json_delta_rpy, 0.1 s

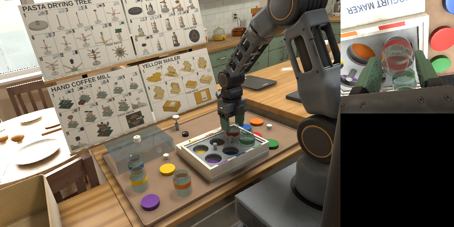R 436 -21 101, 1 0 -100, 0 -100 0, 57. Base. Camera -220 528 552, 83 -38 -41, -46 -88 -13

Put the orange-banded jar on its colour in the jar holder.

{"arm": {"position": {"x": -1.3, "y": 4.4, "z": 12.0}, "rotation": {"roll": 0.0, "pitch": 0.0, "yaw": 0.5}, "grip": 0.68}}
